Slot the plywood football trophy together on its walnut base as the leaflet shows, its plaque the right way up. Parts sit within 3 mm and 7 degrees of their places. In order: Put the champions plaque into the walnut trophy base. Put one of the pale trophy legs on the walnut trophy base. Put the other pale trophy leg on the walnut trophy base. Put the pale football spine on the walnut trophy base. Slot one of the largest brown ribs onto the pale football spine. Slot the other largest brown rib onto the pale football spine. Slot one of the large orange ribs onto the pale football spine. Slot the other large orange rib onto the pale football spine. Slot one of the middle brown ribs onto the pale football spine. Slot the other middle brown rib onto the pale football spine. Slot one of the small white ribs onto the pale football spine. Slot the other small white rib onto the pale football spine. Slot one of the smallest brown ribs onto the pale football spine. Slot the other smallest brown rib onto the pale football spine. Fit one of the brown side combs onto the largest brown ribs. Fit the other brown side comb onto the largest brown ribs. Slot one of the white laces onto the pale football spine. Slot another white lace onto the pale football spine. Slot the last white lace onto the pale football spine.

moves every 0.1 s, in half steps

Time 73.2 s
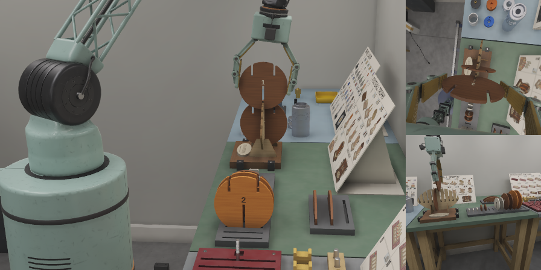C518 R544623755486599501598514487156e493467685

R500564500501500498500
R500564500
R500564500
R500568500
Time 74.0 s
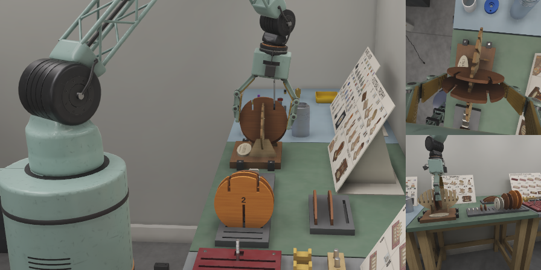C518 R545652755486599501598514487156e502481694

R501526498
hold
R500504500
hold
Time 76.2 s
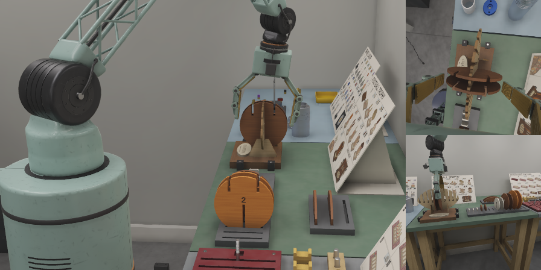C518 R546646754487599502598513487170e501479693

R508406500
R505398497
R501400488
R497412472
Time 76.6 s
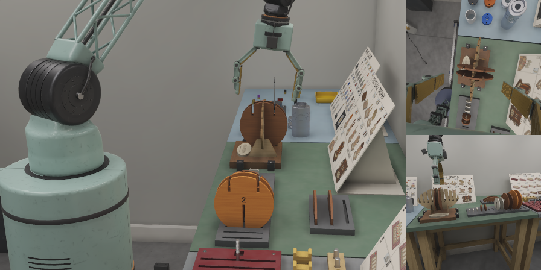C518 R546625753487599502598513487170e495468685

R493436449
R489460425497500503491
R485484407
R483500398
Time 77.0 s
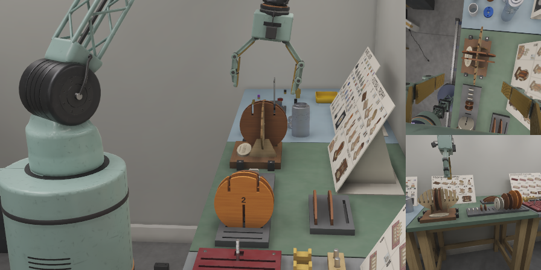C518 R544617735487599502598513486163e491457673

R482506396
R482506394
R481506392
R482506394
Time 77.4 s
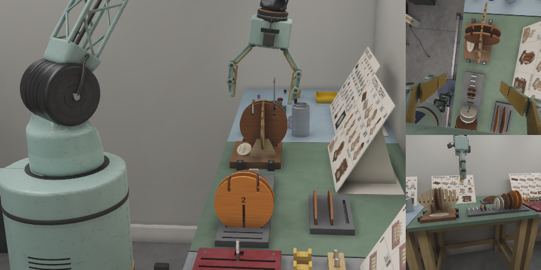C518 R539619712487599503598514486161e488450660

R482506396
R482504396
R482506394
R482506394
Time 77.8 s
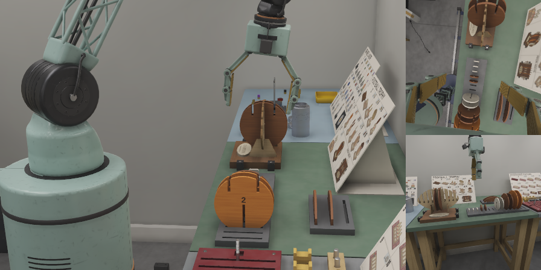C518 R535620689486599503598514486161e486444648

R482506394
R482506394
R483506392
R482506394
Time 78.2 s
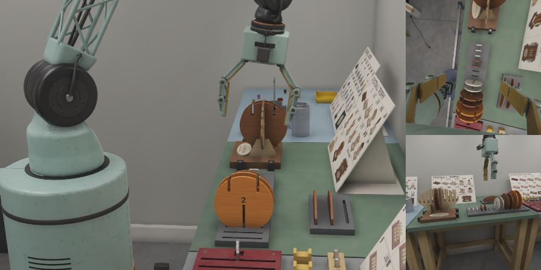C518 R531621666486599503598514487161e485439636

R482506394
R482506394
R482506394
R482508396
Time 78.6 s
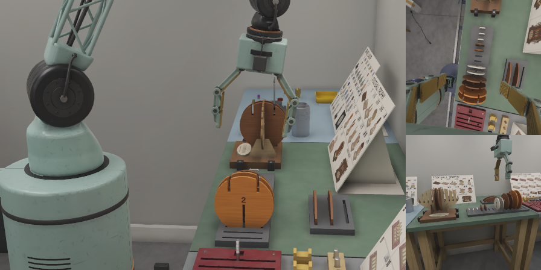C518 R527622643486599504598514487161e483436623

R484510397
R483518398
R483538405
R488562420
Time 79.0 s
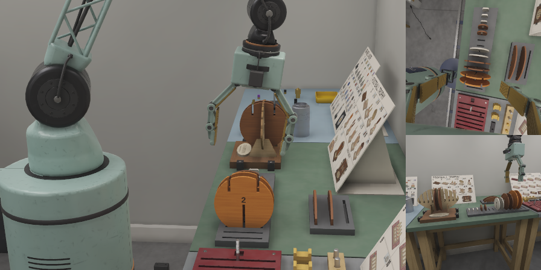C518 R524629621486599504598514486161e486436612

R490582444
R490596466
R493604486
R495602497496498499500
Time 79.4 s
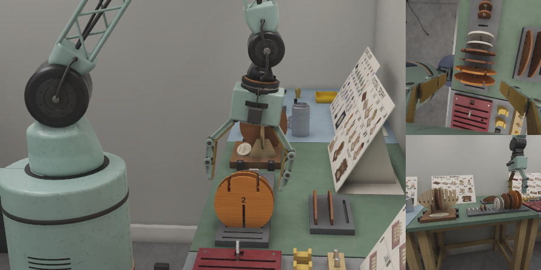C518 R522650615485599502598515487161e508448610

R493590502
R491570502499500498500
R492546500
R496524499
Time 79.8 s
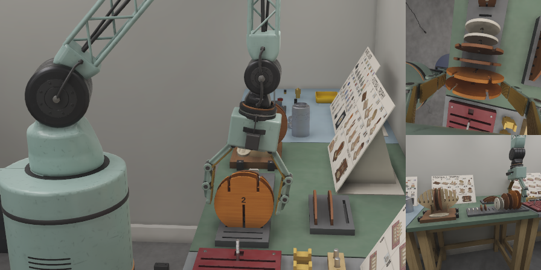C518 R520664615485599502598515487161e524461613

R500508500
R500502500
hold
hold
R500500500500500500460
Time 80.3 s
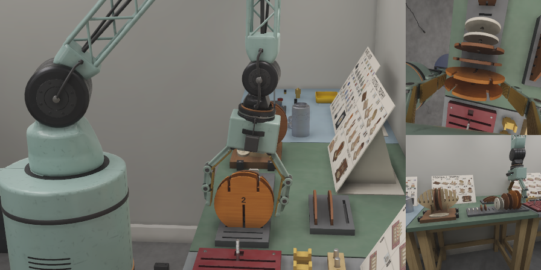C518 R520664615486599502598514487161e525462613

R500500500500500500460
R500500500500500500460
R500500500500500500460
R500500500500500500460
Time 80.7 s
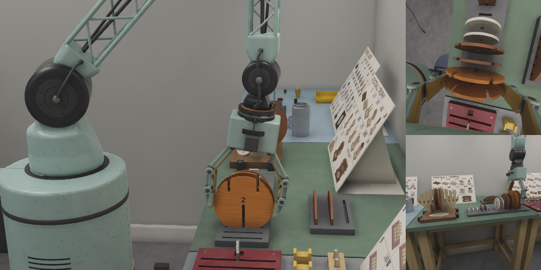C518 R520664615486599502598514487148e525462613

R500500500500500500490
R500500500500500500490
R500492500500500500490
R500480500
R500456500
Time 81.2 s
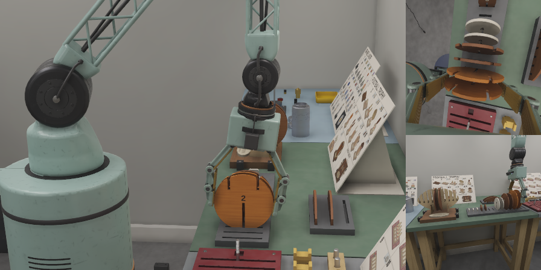C518 R520662615486599502598514487147e523460613

R500434500
R498414499
R500402500
R499394502
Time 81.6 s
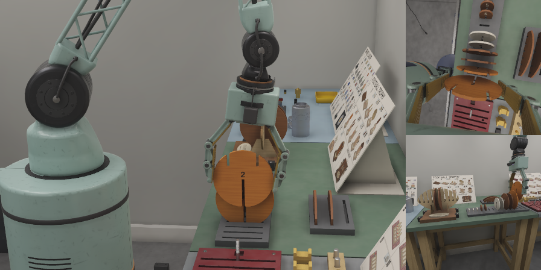C518 R520644615487599502598513487147e503445610

R500394506
R505400522
R507408543
R511424567
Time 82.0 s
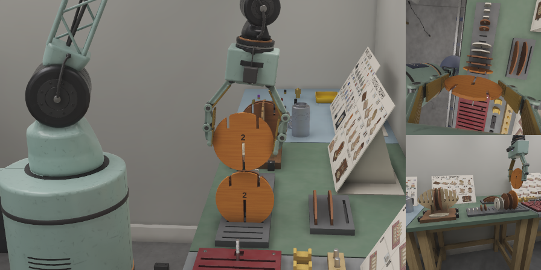C518 R521622620487599501598513487147e479433610

R515446586
R517466600
R518480606
R517488608
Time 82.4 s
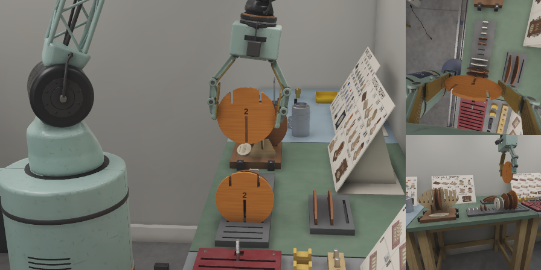C518 R524612640486599499598513487147e473431620

R517490608
R517488608
R517488608
R517488608
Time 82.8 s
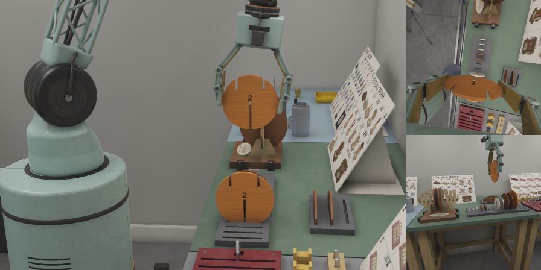C518 R528610663486599499598514487147e474434630

R517488608
R517488610
R517490610
R519488610
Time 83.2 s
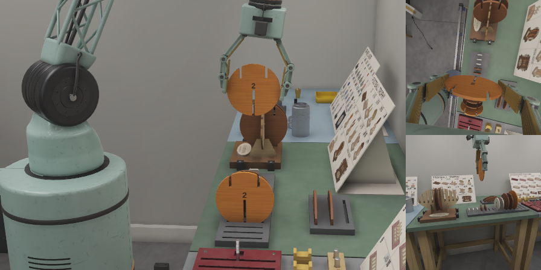C518 R532607687486599499598514487147e477437641

R519488608
R517488608
R517490608
R517490608
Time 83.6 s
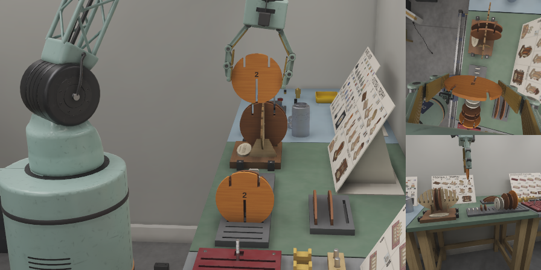C518 R536603710486599500598514487147e480442653

R517490608
R517490608
R517490610
R515490607
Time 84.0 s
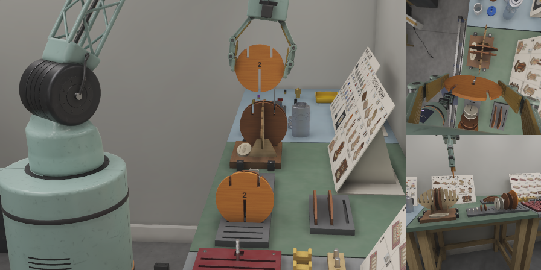C518 R540601733486599500598514487147e483449666

R517490608
R517492608
R517496608
R514514597
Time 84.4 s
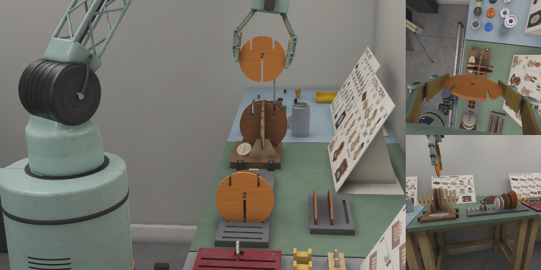C518 R544598756485599500598514487147e487459679

R513536578
R509556552
R505568528
R503558513
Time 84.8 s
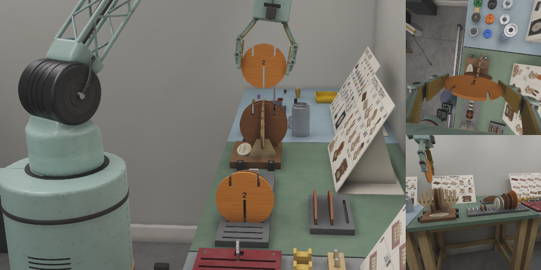C518 R546609768485599500598515487147e491469689

R500538506
R498518499
hold
hold
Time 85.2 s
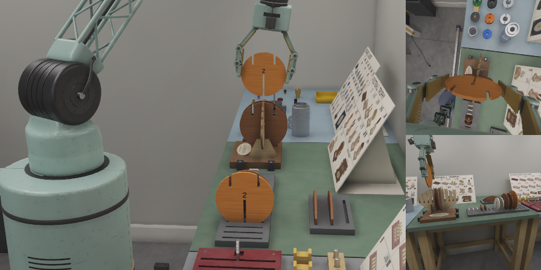C518 R546614769486599502598514487147e492470690

hold
hold
R502508501
R502516499
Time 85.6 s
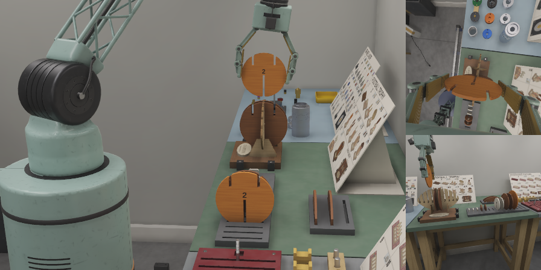C518 R546615769486599502598514487147e492470690

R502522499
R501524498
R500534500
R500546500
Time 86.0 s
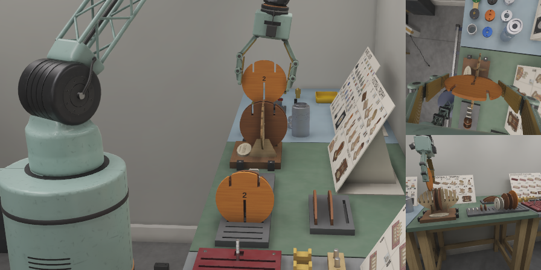C518 R547622768486599502598514487147e494473692

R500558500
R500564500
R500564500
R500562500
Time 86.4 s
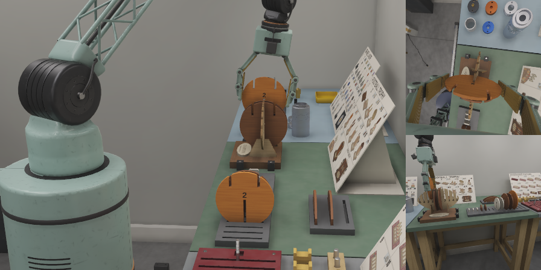C518 R547635768485599501598515487148e498479696

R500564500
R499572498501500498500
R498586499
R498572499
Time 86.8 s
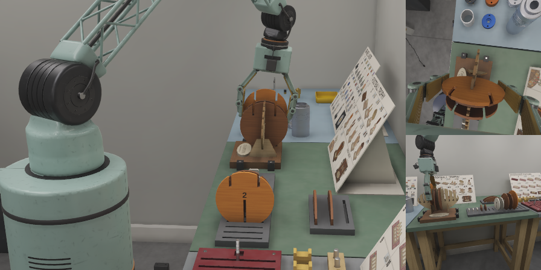C518 R547650768486599501598514487147e501486700

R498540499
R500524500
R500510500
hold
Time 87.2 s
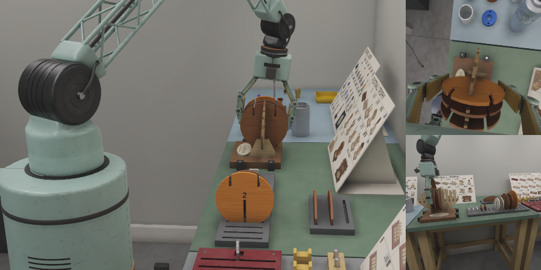C518 R547654768486599502598514487147e503489702

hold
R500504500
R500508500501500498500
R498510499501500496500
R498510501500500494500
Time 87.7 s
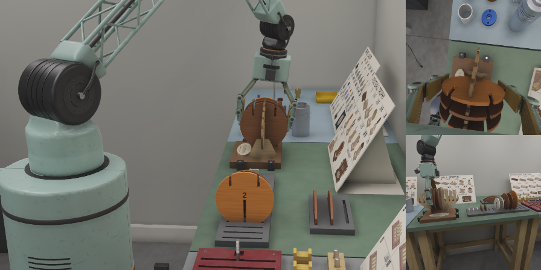C518 R546656768488599502598512487147e502489702

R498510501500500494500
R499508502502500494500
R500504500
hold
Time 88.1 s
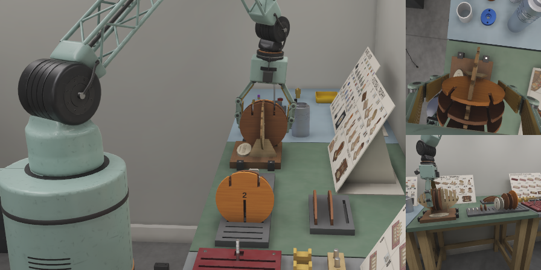C518 R546657769491600502599509487147e501489703

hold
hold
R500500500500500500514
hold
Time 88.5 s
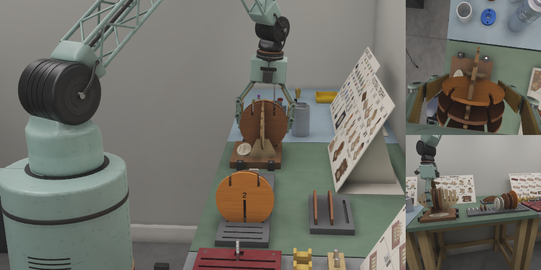C518 R546657769491600502599509487147e501489703

hold
hold
hold
hold
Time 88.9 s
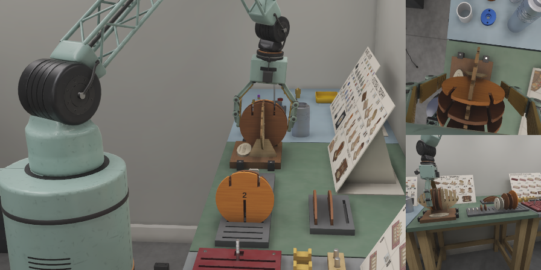C518 R546657769491600502599509487161e501489703

R500494500
R501484498
R502462499
R504438499
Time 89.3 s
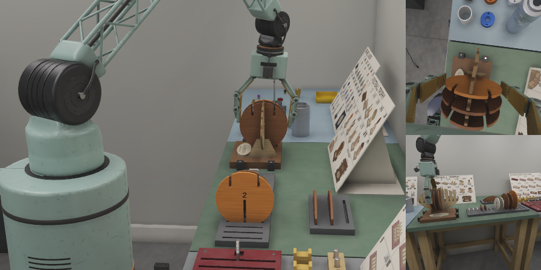C518 R547652769492600503599509487161e500486701

R506416500
R504400499
R503394497
R501394490
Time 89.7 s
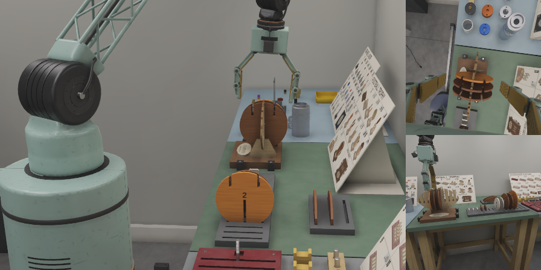C518 R547630768492600503599508487161e495475694

R497412470
R492434444
R488462420497500503500
R486486401
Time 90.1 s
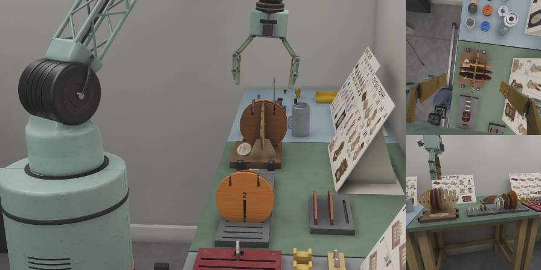C518 R545617754492600503599508487161e489463683

R485502393
R484506388497500503500
R482506388
R483506390
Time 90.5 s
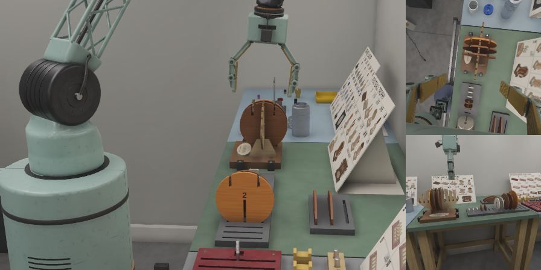C518 R541618730491600504599509487161e487454669

R483506392495500503500
R483506390
R483506390495500503500
R481506390
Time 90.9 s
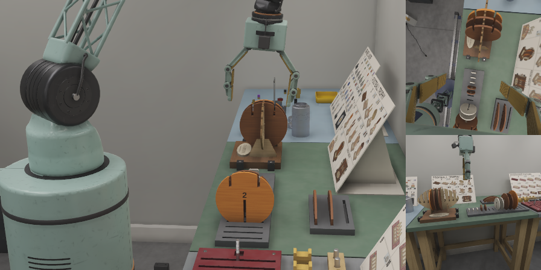C518 R537620706490599504599510487161e486447657

R483506390495500503500
R483506390495500503500
R482506388
R483506390495500503500
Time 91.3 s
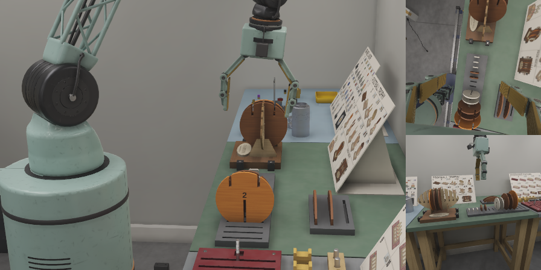C518 R533621682489599504598511487161e484441644

R484506388
R484506388
R481506390495500503500
R483508390
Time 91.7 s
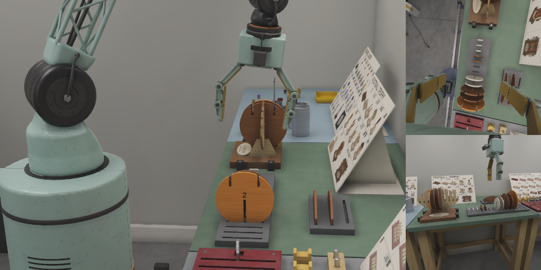C518 R529622658488599505598513487161e483438631

R483508390493498502500
R481508390
R485518393493500502500
R485536399
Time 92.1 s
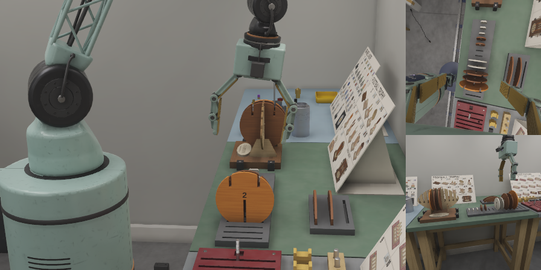C518 R526625634487599505598514487161e484436619

R487560416
R489584439
R493600465
R491608485
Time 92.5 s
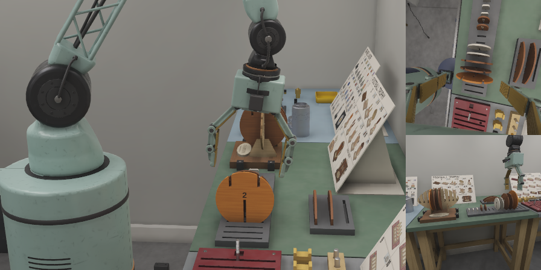C518 R523644623486599504598515487161e501445614

R493604496
R492592500
R492570500
R494544500
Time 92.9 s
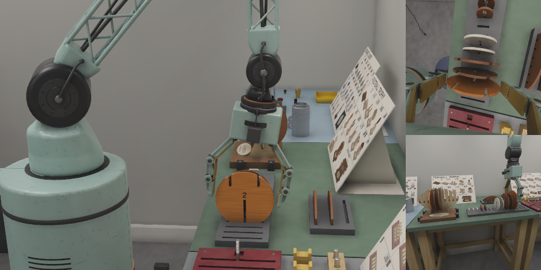C518 R522662623485599502598515487161e521460619

R496522501
R498508499
hold
hold
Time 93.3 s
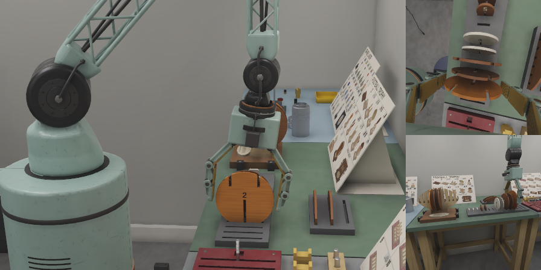C518 R521664623486599502598514487161e524462620

hold
R500500500500500500460
R500500500500500500460
R500500500500500500460
hold
R500500500500500500460
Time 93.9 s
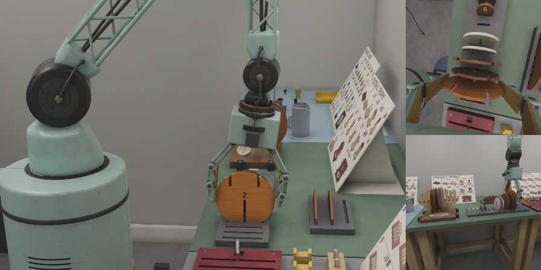C518 R521664623486599502598514487148e524462620

R500500500500500500490
R500494500500500500490
R500484500500500500490
R498464499
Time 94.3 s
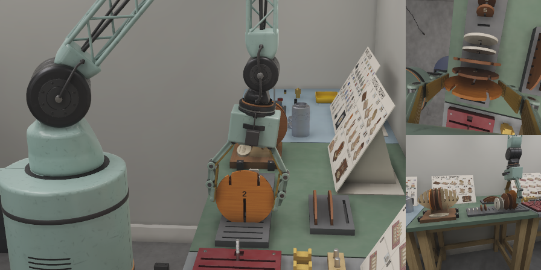C518 R521662623486599502598514487147e522461620

R500440500
R500416500499500502500
R500400500
R498394506
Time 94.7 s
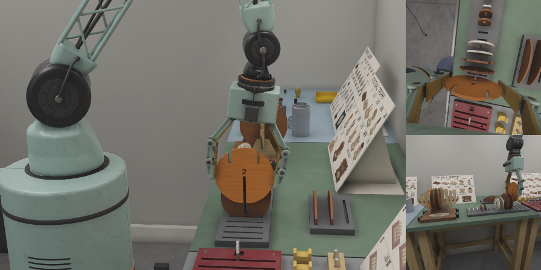C518 R521645623487599502598513487147e504447616

R502394515
R507404535
R510414558
R514434580
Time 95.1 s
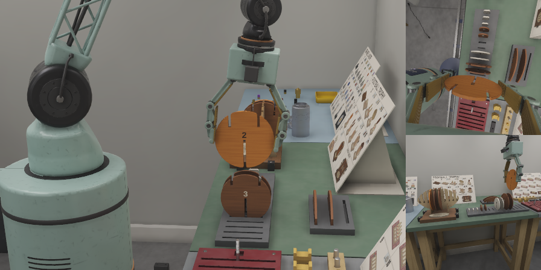C518 R522623630487599501598513486147e481434616

R517454595
R520470604
R519478608
R519480608
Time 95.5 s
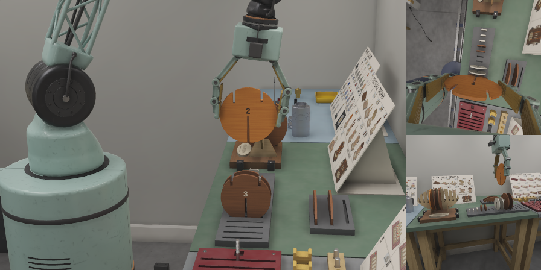C518 R526615652486599499598513486147e477434626

R519480608
R517480610
R517482610
R519482610
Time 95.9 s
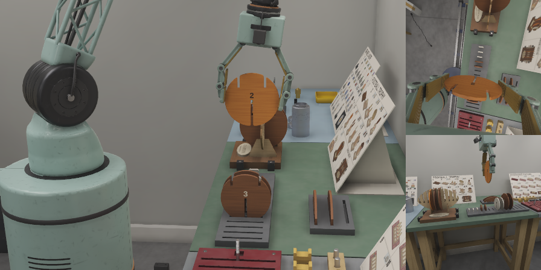C518 R530610675486599499598514486147e477436637

R519482608
R519482608
R519482610
R519480610
